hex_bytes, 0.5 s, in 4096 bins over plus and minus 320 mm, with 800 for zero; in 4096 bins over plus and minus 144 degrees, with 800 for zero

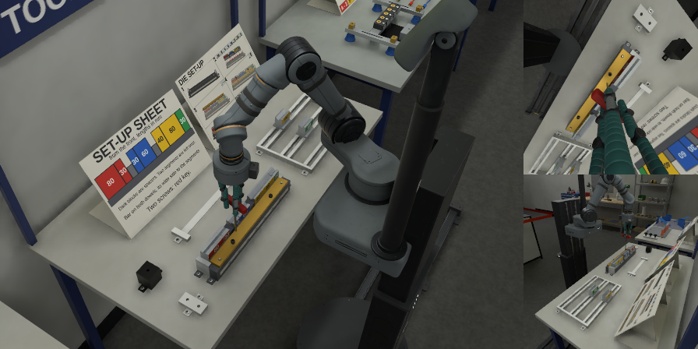R -76 1236 1028, -1 100 0, -69 -1 -73, 27. Base. Camera 2295, 0 73 68, 100 0 0

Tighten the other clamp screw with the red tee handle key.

8048138018048037D5DDE800800800
